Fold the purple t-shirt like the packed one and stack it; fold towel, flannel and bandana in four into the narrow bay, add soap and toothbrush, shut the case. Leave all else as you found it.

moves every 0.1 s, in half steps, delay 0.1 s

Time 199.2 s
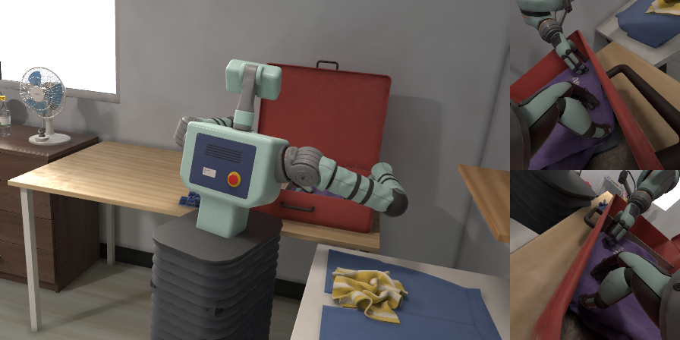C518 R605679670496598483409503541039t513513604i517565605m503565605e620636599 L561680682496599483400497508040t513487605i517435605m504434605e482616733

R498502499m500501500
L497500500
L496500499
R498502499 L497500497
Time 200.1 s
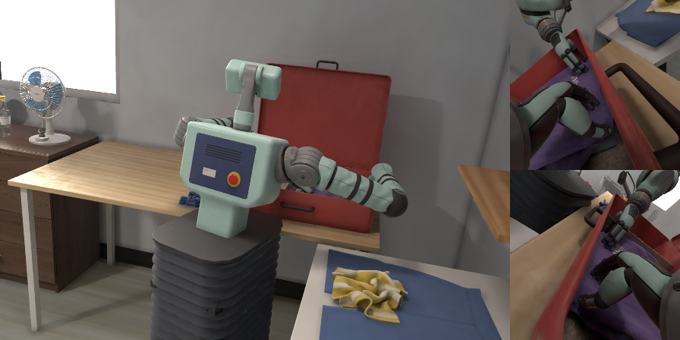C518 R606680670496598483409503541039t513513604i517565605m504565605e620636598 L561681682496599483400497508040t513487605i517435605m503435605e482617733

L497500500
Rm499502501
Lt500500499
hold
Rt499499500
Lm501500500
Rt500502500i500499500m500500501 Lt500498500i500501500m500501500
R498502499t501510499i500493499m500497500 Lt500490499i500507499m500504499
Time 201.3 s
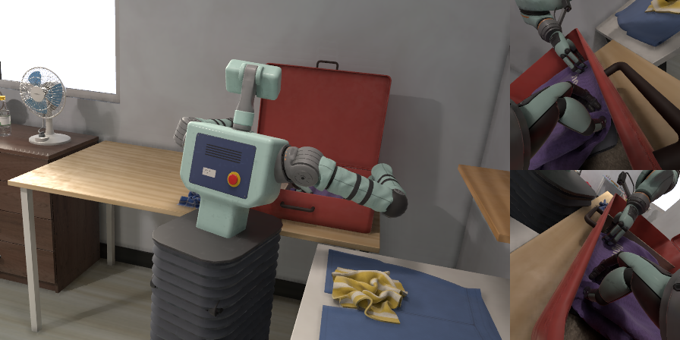C518 R605680670495598483409503541016t513530602i517554604m503562604e620636598 L561681682496599483400498508013t514469601i517447603m503441604e482618733

Rt500500501i500498500m500495500 Lt500500501i500501501m500505500
R498502499t499496502i500501501 L497500500t499505502i500499501m500503501
R498502499t499495502m500498501 Lt499506502i500498501
Rt499495502i500501501 Lt499505502
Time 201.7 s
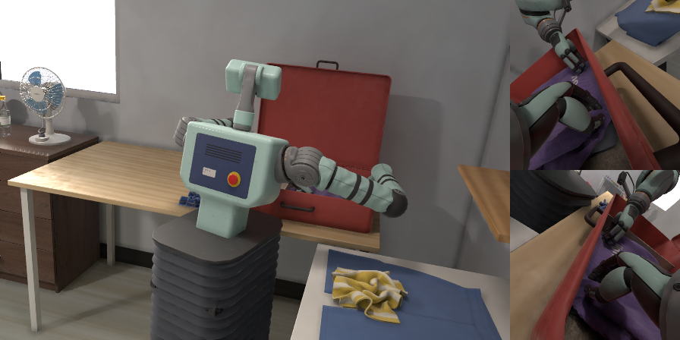C518 R605680670495598483409503541012t513531602i517553604m504558604e620636598 L561681682496599483400498508009t514468602i518449604m504444604e482618733

Rt500496501m500498501 Lt500504502i500498501
R500504497t500495501i500502501m500499501 L498502499t500505502i500497501m500501501
Rt500493501i500504501m500501501 Lt500507501i500495501m500498500
R500502497t500493501i500505500 Lt499508501i500494501m500497501
Rt499494501m500502501 Lt499507501
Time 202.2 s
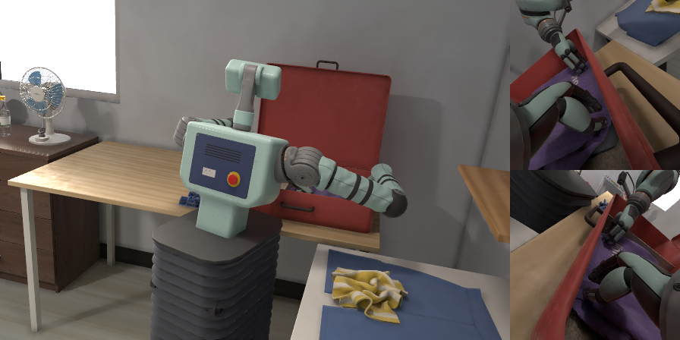C518 R605680670495599484409503541018t513525604i517555605m504557604e620636598 L561681682496599483400498508017t513474604i518446605m504444605e482618733

Rt499495500 L497500500t499505500i500496500m500497501
Rt500501500i500499500 Lt500500501i500499500m500499501
Rt500507499i500496500m500499501 Lt500498500i500499500m500498501
Rt501514497i500492499m500497500 Lt501492499i500504500m500500501
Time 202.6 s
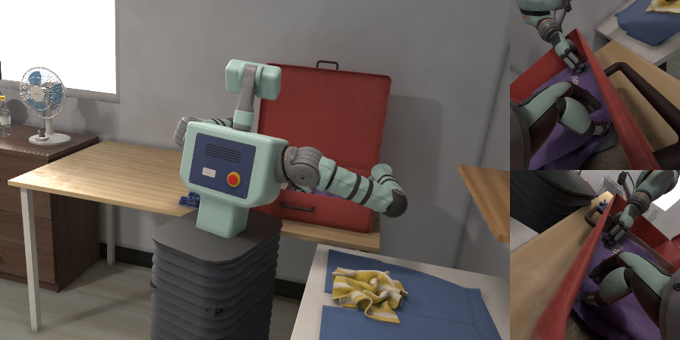C518 R605680670495599483409503541026t513520604i517558605m504558604e620636598 L561681682496599483400498508026t512481605i518441605m504443604e482618733

Rt502520494i500488497m500495499 Lt501487497i500508499m500502500
Rt502522491i500486495m500493498 Lt502481494i500512497m500505499
Rt501516494 Lt502477491i499515495m500508498
Rt502516493i499488495m500492498 Lt502480491i499514494m500509497
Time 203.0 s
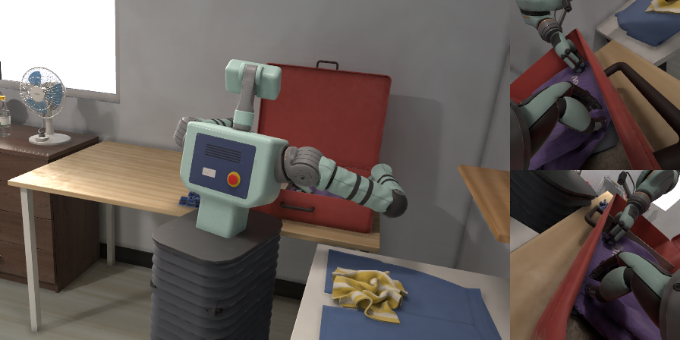C518 R605680670495599483409503541006t514535601i518550604m504555604e620636598 L561681682496599483400498508010t514469602i518449604m504444604e482618733

R498502499t502517492i499487495 L496502499m500509497
Rt502518491i499486494m500492498 Lt502483492i500513495
Ri499485494m500492498 Li500514495m500508498
Rt502518491 Lt502483491i500515494m500508498
Ri499484494m500492498 Lt503482491i500516494m500509498
Rt502519491 Lm500509497
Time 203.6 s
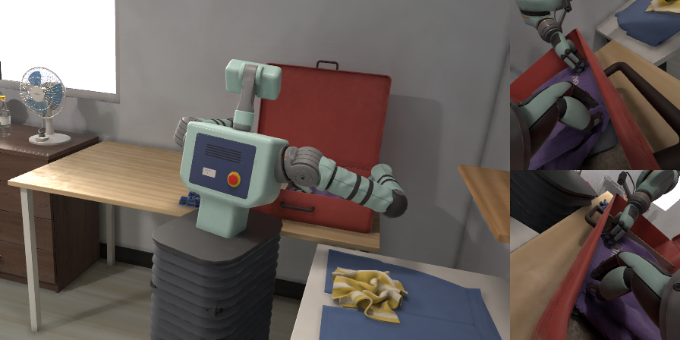C518 R605680670495598483409503541003t514536601i517551604m504553604e620637598 L561681682496599483400498509002t513464601i516450604m504448604e482618733

Ri500483493m500491497 Li501517493m500509497
R500504500t502520490 Lt503481490m500509497
hold
R500502497m500491497 L496502499t501480490m500509497
hold
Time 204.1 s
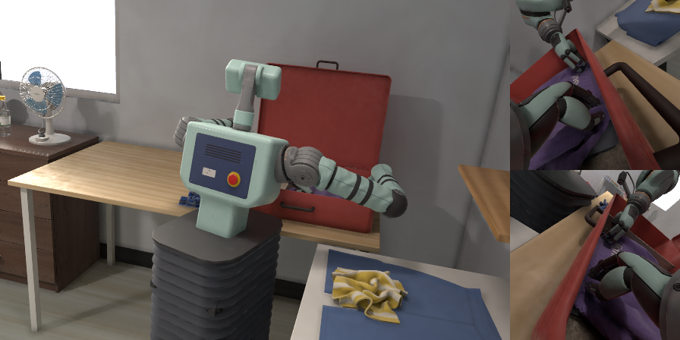C518 R605680670495599483409503541003t516536602i522550605m504553604e620637599 L561681682496599483400498509002t516464602i521451604m504448604e482618733

hold
Lm500509497
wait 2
R502492504 L498492506
R502482510 L500482510
R503476513i495484493m500491497 L500474513t501479489i496517493m500510496
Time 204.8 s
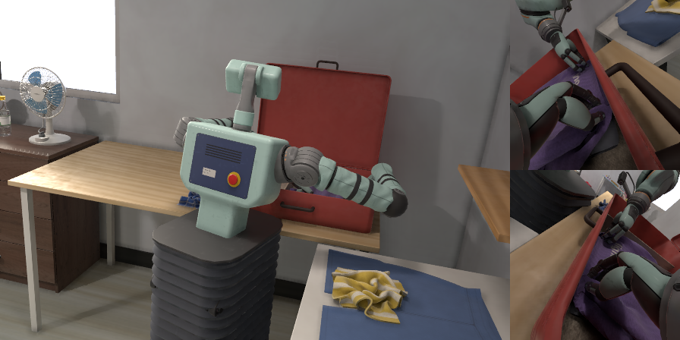C518 R606679670495598483409503541003t515536602i522549604m504552604e620636599 L562680682496599483400497508002t516464602i521451605m504449605e482618733

R501474511t501521489 L500472513
R501472511i496483493m500491496 L498472512
R501472511 L498472512
R501474511m500491496 L501472511
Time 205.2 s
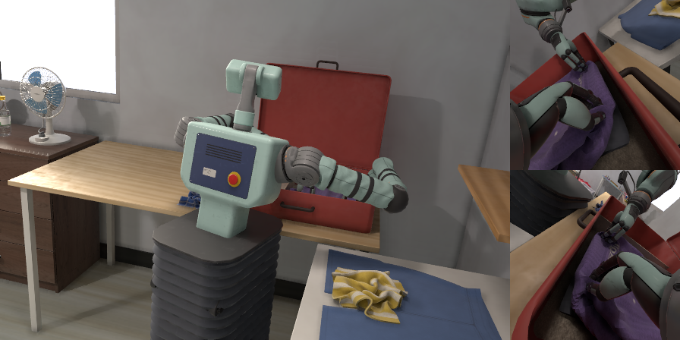C518 R606674673496598483409503541002t513536602i516550605m504551605e621634602 L562675685496599483400497508001t516464602i523452605m504449605e481613734

R501474511t504522489i501482492 L503472513t501478489m500510496
R503474513 L501472511
R501474511t504522489m501491496 L498472512
R501474511 L500472513t501477488i494517492
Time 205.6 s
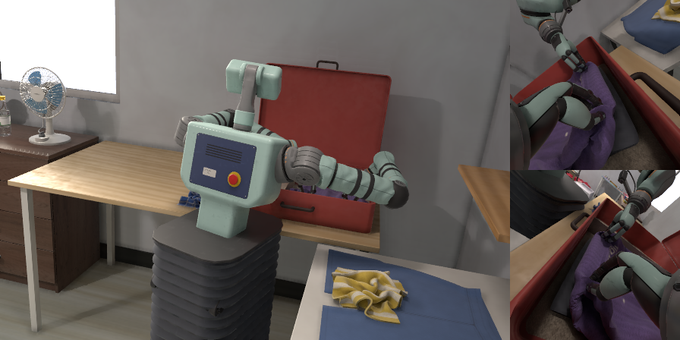C518 R607669676495598483409503541002t512536602i515550605m503551605e622631605 L563669688496599483400497508001t516464602i523451605m504450605e480609734

R501474511 L500474510
R499484507 L498484506
hold
hold
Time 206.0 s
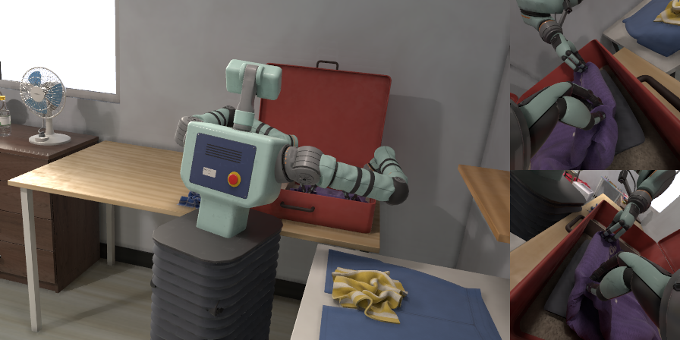C518 R608665678496598483409503541002t512536602i515550605m504551605e622629607 L564665690496598483400497508001t516464603i523451605m504449605e479606735

hold
R501478511503502500500 L500478513503500500500
R504458527504502498500 L504458527506498499500
R504452532505502497500 L504452532506496499500m500511495
R504452532507504498500m500490496 L503454534506496499500
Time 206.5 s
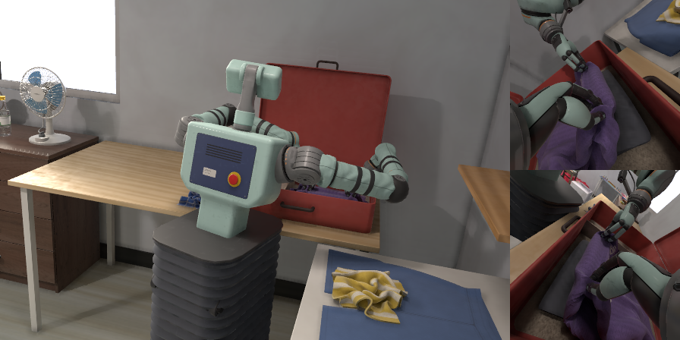C518 R608661681496599485409503542002t512536602i515550605m504551605e622627610 L564661693496599485400497508001t516464603i523451605m504449605e478602735

R506452531507504498500 L504454532506498499500
R506452531505502497500 L506452531506498499500
R507452532505504497500t504523488 L503452531506496499500
R506452531507504498500 L503452531505496497500
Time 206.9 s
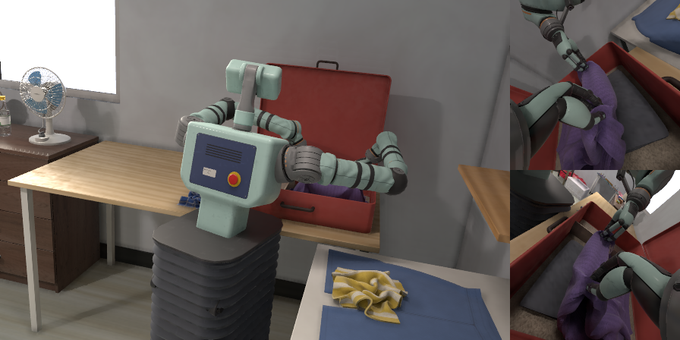C518 R610651689497599489410502544002t512536602i515549605m503551605e623623616 L566651701497599489400497506001t516464603i523451605m504450605e476596735

R506452531507502498500 L503454531505498497500
R504452532505502497500 L504452532506498499500
R504452532505504497500 L504454532506496499500
R506452531507504498500 L503454531507496498500
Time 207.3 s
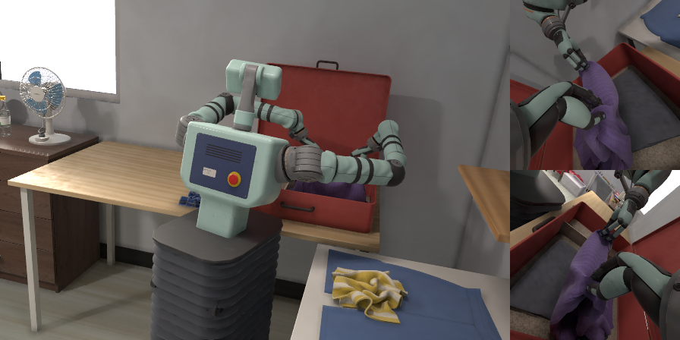C518 R612641696498600493411501546002t512536602i515550605m503551605e622618623 L568641708498600493400498503001t516464603i523452605m504450605e475591734

R504454529507504498500 L503452531507496498500
R504452529505504497500 L503452531506498499500
R506452531505502497500 L504452532506498499500
R504452529507502498500 L503452531507496498500
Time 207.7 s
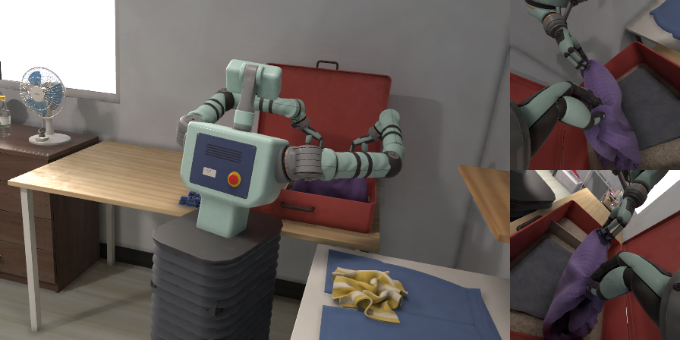C518 R614632704499600497413500549002t512536602i515550605m503551605e620612630 L569631715499600497400499501001t516464603i523452605m504450605e474587733

R499446520507504498500 L499446520507496498500
R495438509508504496500 L495440509507496498500
R496436502508504496500 L495436503508496496500
R496436502507504498500 L493436502508496496500e496464486
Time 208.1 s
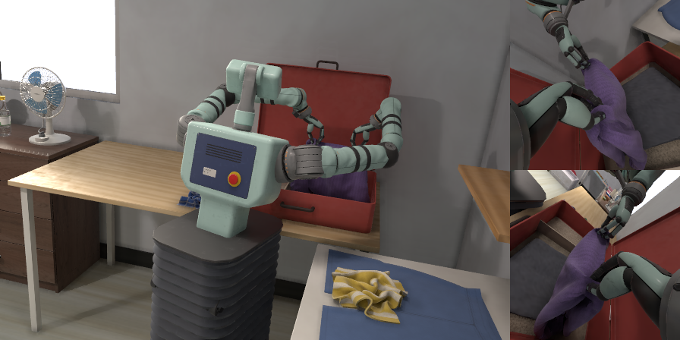C518 R614620709500600502414499550002t512536602i515550605m503551605e618606635 L570620721500600502400500499001t516464603i523452605m504450605e474582732

R495438503507504498500 L493438505507496498500
R493438505508504496500 L493438505508496499500
R495438503508504496500 L493438505508496499500
R495438503508504499500 L495438503508496496500
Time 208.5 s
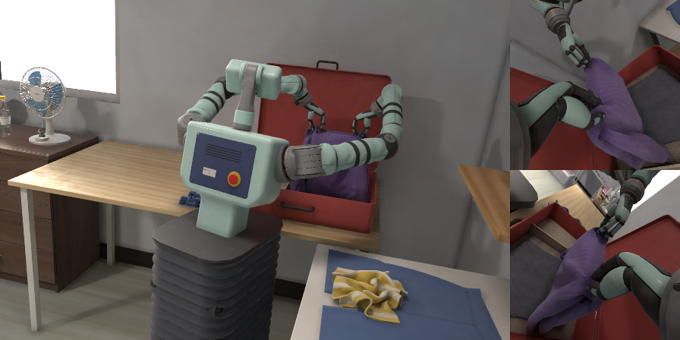C518 R614607710502600508415498553002t511536602i515550605m503551605e617599636 L570607722502600508400502496001t515464603i523452605m504449605e473574729

R495436503508504499500 L495436503508496496500
R495436503507504498500 L493436505507496498500
R495438503508504496500 L493436505507496498500t501477488
R492440504508504496500i501481492 L490440502507496498500
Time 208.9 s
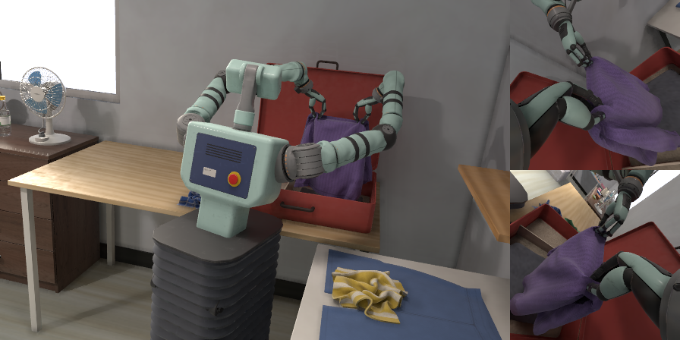C518 R614593711503599513417495555002t511536602i515550605m503551605e614591638 L569593723503599513400504493001t515464603i523452605m504449606e473568725

R474446500504504498500 L474448500
R458456494 L457456496503498500500
R451460493i495483492m500489495 L450460495
R448462493 L450462495
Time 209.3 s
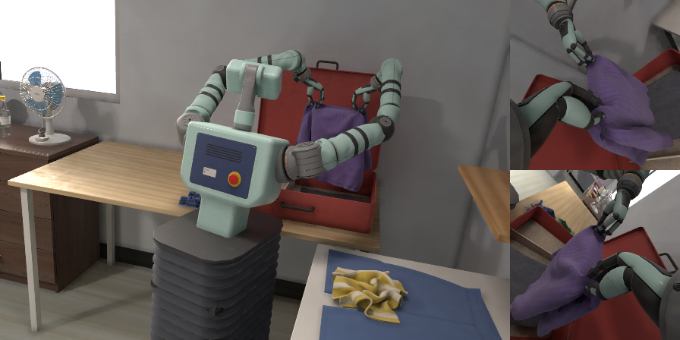C518 R609582712505599517418494557002t514535603i523547605m504552606e612585639 L565582723504599517401505491001t515464603i523452605m504449606e470563723

R448462493t502525487 L451462493500500500500
R451462493i492486493m501489495 L451462493
R452462492i492487494 L451462493
R451464493 L451460493
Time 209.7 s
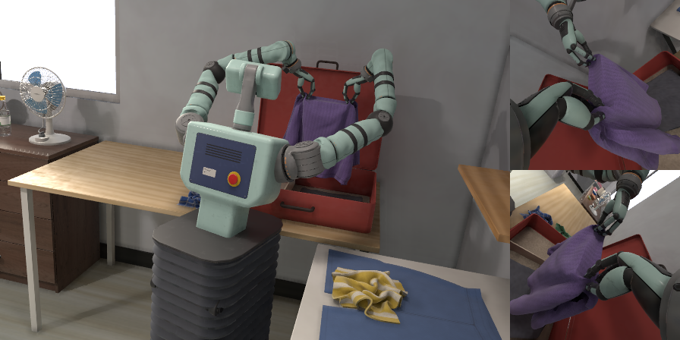C518 R599574711505598517418494557000t513536603i524545604m503551605e610581639 L555575722504598517401506491001t515464603i523452605m504449606e462559723

R451462493i495485492 L450460495
R451462493i500482492 L451462493
R451462493 L451460493
R455466491t508524488 L455464494e469486490
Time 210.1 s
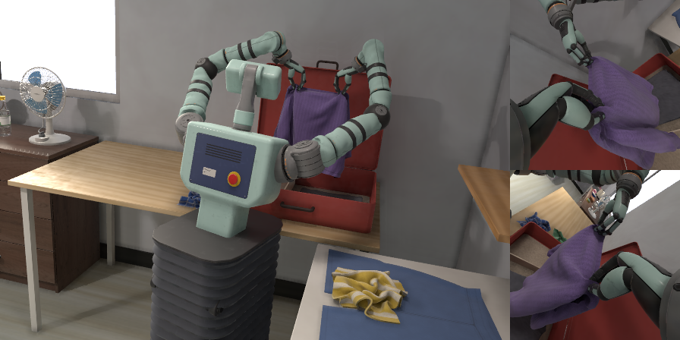C518 R588567710505598517418494557000t508536602i514548605m504550605e607575641 L544567721504598517401506491001t515464603i523452605m504449606e454557722

R471478494i503482492 L471476494e482492493
Le498500499
hold
Rm500489495
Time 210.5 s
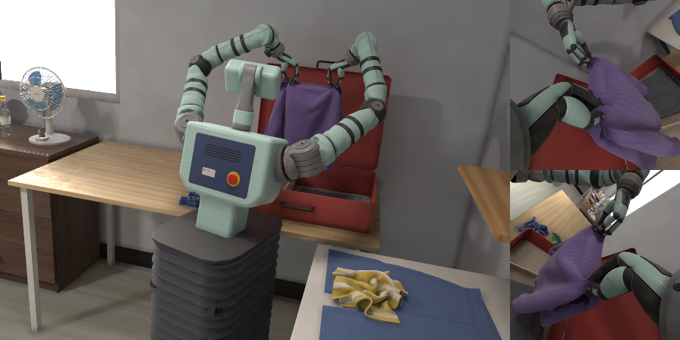C518 R582562709505598517418494557000t509536603i516547605m504550605e605572641 L538562720504598517401506491001t515464603i523452605m504449606e449555720

hold
R497496495 B500501500
B498505501
B495510503
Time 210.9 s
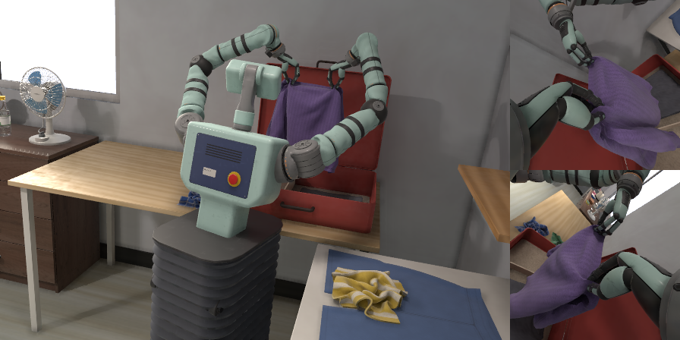C518 R582562709504599517418494557000t509536603i517547605m504550605e605572641 L539562720504598517401505491001t515464603i523452605m504449606e449555720

B492515504
B489521505
B487526507
B485531509
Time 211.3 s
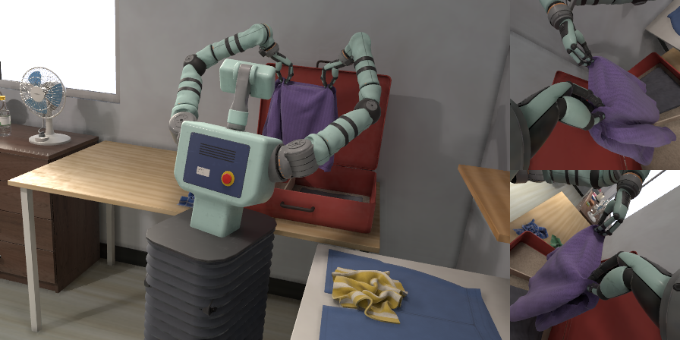C518 R575562710504599517417494556000t509536603i517547605m503550605e597572643 L530562721503598517401505490001t515464603i523452605m504449606e441555720

B482536510
B479540510
B478544511
B476548513
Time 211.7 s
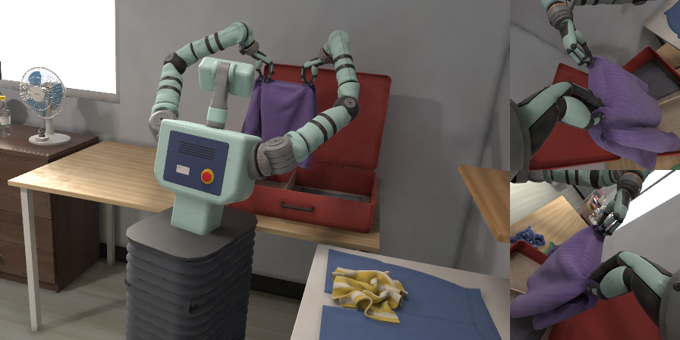C518 R554562714504599517416494553000t510536603i517547605m503550605e579572648 L510562724503599517401505487001t515464603i523452605m504449606e420555720

B473552514
B472555514
B471558515
B470560516
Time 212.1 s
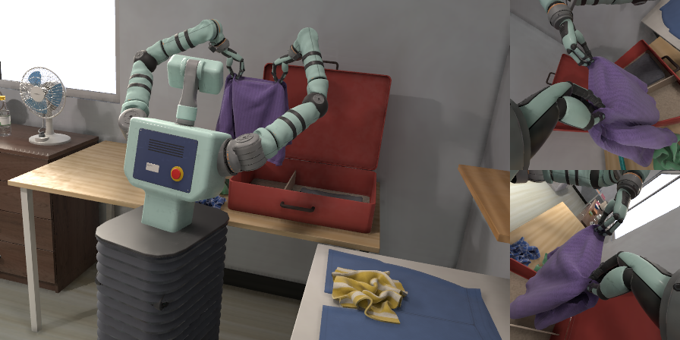C518 R524562718503599517413494550000t510536603i517547605m503550605e552572653 L480562726502598517402505483001t515464603i523452605m504449606e391555719

B469561516
B468563516
L497496497 B467564517
B467564517
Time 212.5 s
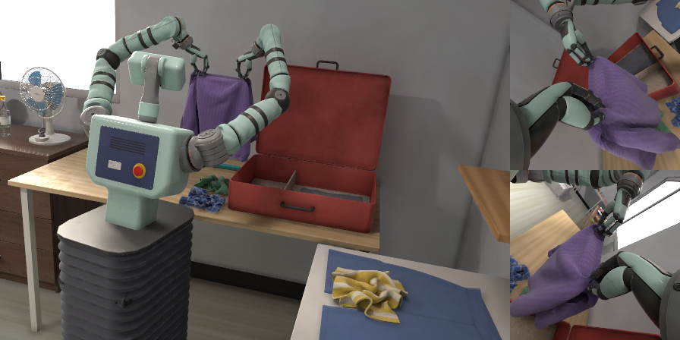C518 R489562722502599517411494545000t510536603i517547605m503550605e520572658 L444562728502599517403505478001t515464603i523452605m504449606e355555716

B467564517
B467564517
B468562517
B470560516
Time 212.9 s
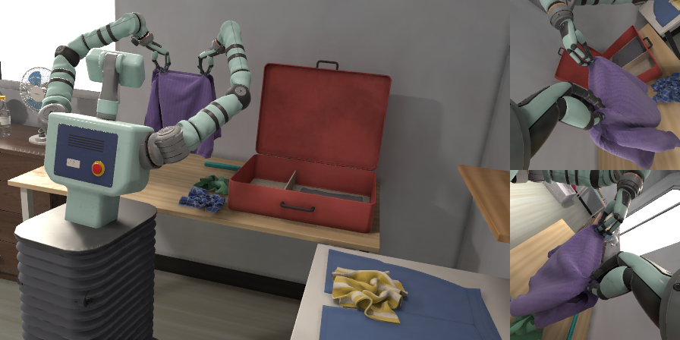C518 R451562724501599517409494541000t510536603i517547605m503550605e485572662 L405562727501598517404505473001t514464603i523452605m504449606e318555711

B470559515
B471557515
B473553514
B475550513
